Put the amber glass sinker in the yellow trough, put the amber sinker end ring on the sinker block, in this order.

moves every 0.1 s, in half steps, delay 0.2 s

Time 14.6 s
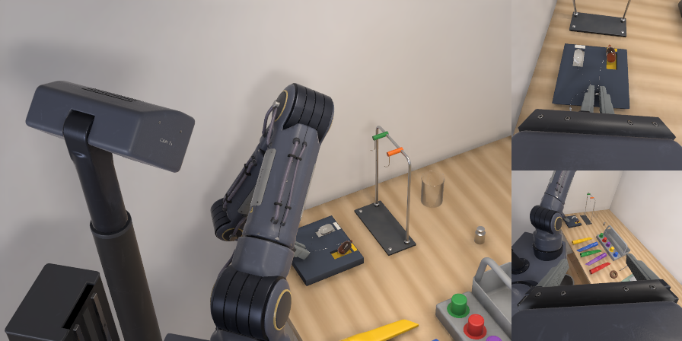C541 R513732402527552581594468489110e420699361 L497840572561574527540500408009e501729550

L518482457
R499500498 L522492452
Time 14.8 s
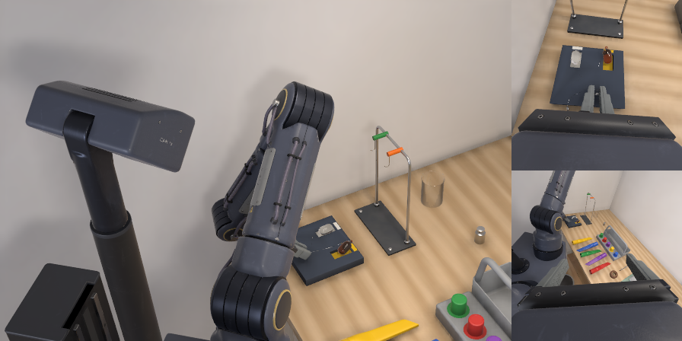C541 R513732402527552581594468489110e420699361 L498838570561574527540500408009e501727548

L524500456
L521504466
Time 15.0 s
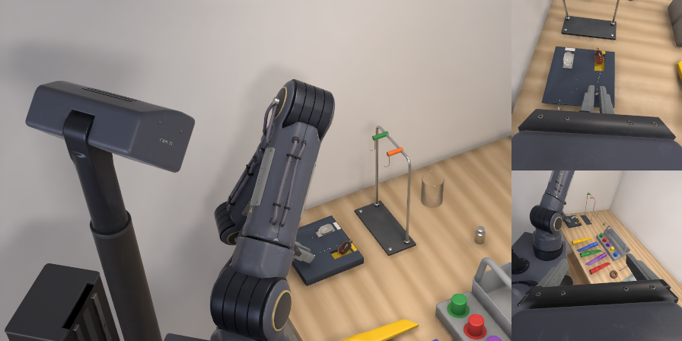C541 R513732402527552581594468489110e420699361 L500836565561574527540500408009e501724546

L512506476
L503506485
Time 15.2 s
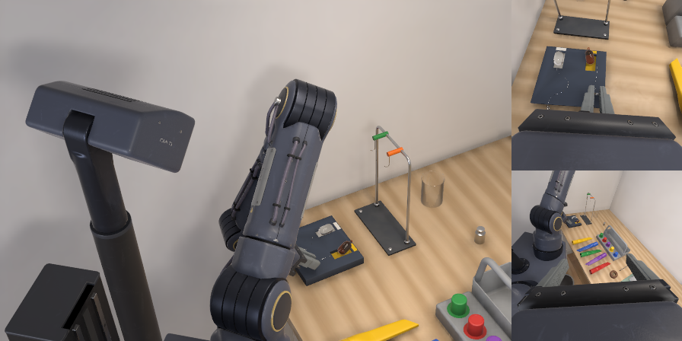C541 R513732402527552581594468489110e420699361 L503837560561574527540500408009e502724544

L497504490
L496502493
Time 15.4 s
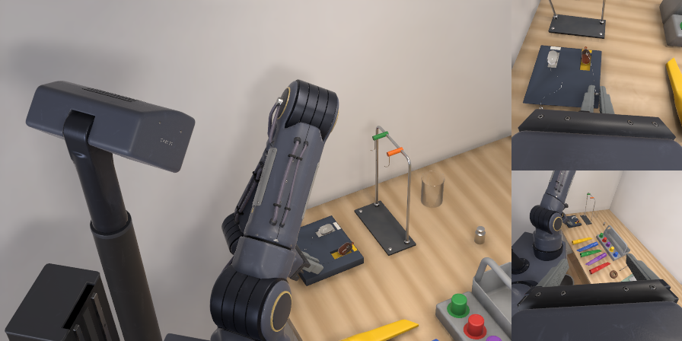C541 R514732402527552581594468489110e420699361 L504838558561574527540500408009e503724544

L494502494
L494500494
